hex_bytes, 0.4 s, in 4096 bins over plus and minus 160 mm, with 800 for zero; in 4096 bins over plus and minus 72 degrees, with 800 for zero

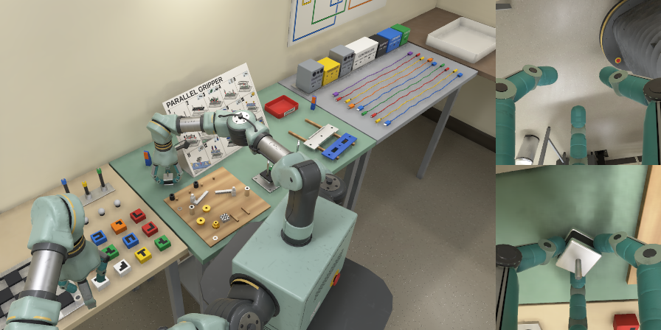R -263 1104 1129, 0 100 0, 14 0 -99, 34, tips 0 -24 146, 24 13 146, -22 12 146. L -324 832 503, 0 100 0, 55 0 84, 50, tips 0 33 147, 29 -16 147, -29 -17 146. Base. Camera 1130, 2 67 74, 100 -3 0

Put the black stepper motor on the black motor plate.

80E7FF563800800800DCA800800800800800800800800800800800800800800800A4F800800800800800800800800800800800800
